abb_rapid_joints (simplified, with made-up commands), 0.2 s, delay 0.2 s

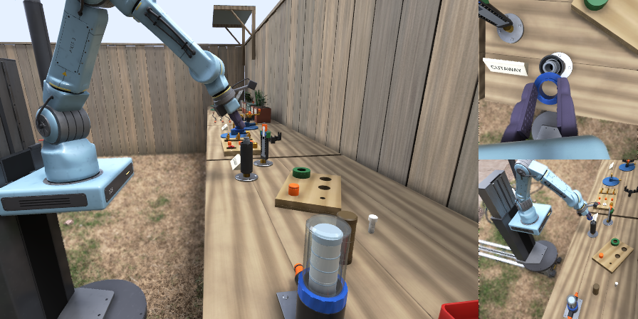R joints 32 26 29 111 -1 18 146, 607 -52 190, 51 15 -85, 30 -95 1, 26. Torso joints 508. Camera 508 -841 304, 11 95 -28, 99 -12 -1
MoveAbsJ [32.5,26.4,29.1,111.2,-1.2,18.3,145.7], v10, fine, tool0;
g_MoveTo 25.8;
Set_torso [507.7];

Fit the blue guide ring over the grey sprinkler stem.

MoveAbsJ [32.0,27.2,28.7,112.0,-0.8,16.5,145.9], v20, fine, tool0;
g_MoveTo 16.3;
